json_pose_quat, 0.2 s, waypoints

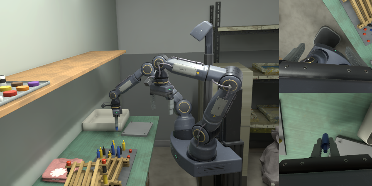R 490 -414 115, 1 0 -100, 0 -100 0, 18. L 297 241 410, 0 0 -100, 50 -87 0, 110. Base. Camera 556 1429 793, -13 -96 -24, -99 14 -4
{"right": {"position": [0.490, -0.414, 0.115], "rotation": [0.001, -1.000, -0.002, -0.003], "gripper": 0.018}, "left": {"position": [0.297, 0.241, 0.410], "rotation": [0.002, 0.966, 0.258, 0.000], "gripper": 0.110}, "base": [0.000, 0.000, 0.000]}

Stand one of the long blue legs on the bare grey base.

{"right": {"position": [0.464, -0.466, 0.123], "rotation": [-0.002, -1.000, 0.000, -0.001], "gripper": 0.000}, "left": {"position": [0.297, 0.242, 0.410]}}
